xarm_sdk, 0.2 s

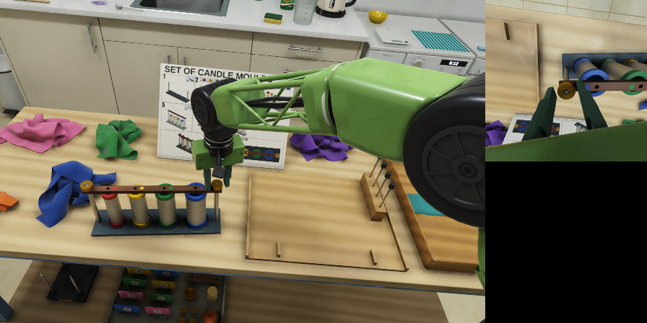R 980 206 150, 0 0 -100, 15 99 0, 37. Base. Camera 473 441 760, 63 -37 -68, -45 -89 8
arm.set_servo_cartesian([980.3, 206.5, 149.5, -180.0, -0.2, 171.6])
arm.set_gripper_position(299)
base.move(0.0, 0.0, 0.0)

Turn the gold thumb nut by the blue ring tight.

arm.set_servo_cartesian([980.4, 206.5, 149.3, -180.0, -0.2, 176.6])
